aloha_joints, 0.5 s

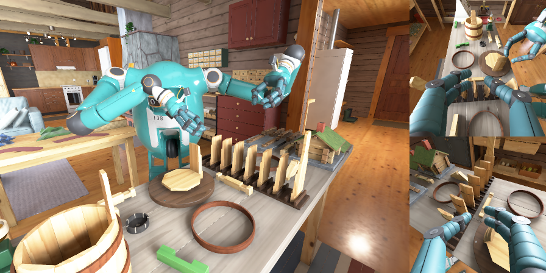R joints 66 27 -46 119 51 -73 114, 415 122 183, 33 69 -64, 90 -43 1, 22, tips 0 -20 145, 12 19 146, -12 19 146. L joints 32 68 14 105 -75 86 -120, 457 317 278, 39 -67 -64, -87 -50 -1, 22, tips 0 20 145, 12 -19 147, -12 -19 147. Torso joints 480. Base. Camera 1045 46 364, -94 14 -31, 15 99 -1
[0.551, 1.184, 0.245, 1.827, -1.301, 1.504, -2.091, 0.18, 0.000, 0.020, 0.145, 0.012, -0.019, 0.147, -0.012, -0.019, 0.147, 1.148, 0.475, -0.799, 2.071, 0.891, -1.266, 1.981, 0.18, 0.000, -0.020, 0.145, 0.012, 0.019, 0.146, -0.012, 0.019, 0.146, 0.480, 0.000, 0.000, 0.000]

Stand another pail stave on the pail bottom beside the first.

[0.551, 1.184, 0.245, 1.827, -1.301, 1.504, -2.091, 0.18, 0.000, 0.021, 0.146, 0.012, -0.019, 0.147, -0.012, -0.019, 0.147, 1.193, 0.475, -0.792, 1.901, 1.286, -1.150, 1.484, 0.18, 0.000, -0.020, 0.146, 0.012, 0.018, 0.146, -0.012, 0.019, 0.146, 0.480, 0.000, 0.000, 0.000]
